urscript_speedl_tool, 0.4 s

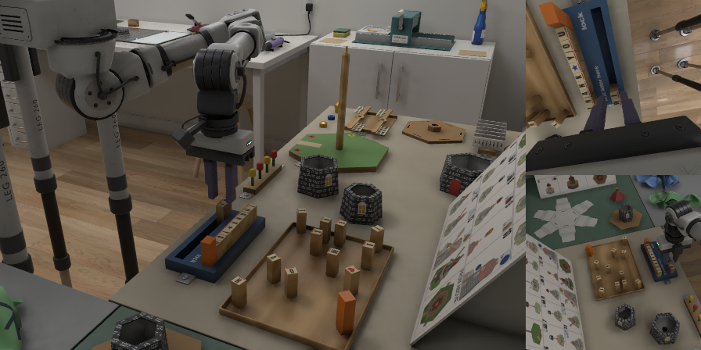R -73 422 802, 0 100 0, -91 0 42, 26. Camera 495, 0 43 90, 100 0 0

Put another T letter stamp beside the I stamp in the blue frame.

speedl(in_tool([-0.035, -0.143, -0.013, 0.00, 0.00, -0.49]), a=5)
rq_move(195)
